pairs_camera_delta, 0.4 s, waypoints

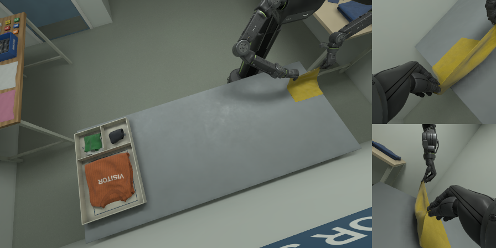R 789 -351 1231, 54 18 82, 84 -16 -52, 0, tips 10 36 105, 19 42 105, 3 45 108, -11 38 102, -23 40 92. L 1001 -419 1238, 1 32 95, -14 -94 32, 0, tips 13 -34 106, 18 -43 106, 3 -39 106, -11 -38 103, -24 -40 92. Base. Camera 1187, -7 -35 -93

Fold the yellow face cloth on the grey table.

R: position x=-5 y=-9 z=+41 rotation rx=+0.0 ry=+0.7 rz=-0.3 thumb thumb_x=+4 thumb_y=+16 thumb_z=-5 index index_x=-2 index_y=-8 index_z=-3 middle middle_x=+1 middle_y=-9 middle_z=-4 little little_x=+0 little_y=+0 little_z=+0 | L: position x=-5 y=-10 z=+41 rotation rx=+2.3 ry=-0.3 rz=+0.1 grip=+1 thumb thumb_x=+1 thumb_y=-17 thumb_z=-6 index index_x=-1 index_y=+10 index_z=-4 middle middle_x=+1 middle_y=+4 middle_z=-2 ring ring_x=+0 ring_y=+0 ring_z=+0 little little_x=+0 little_y=+0 little_z=+0 | base forward=+1 left=-1 turn_left=+0.0
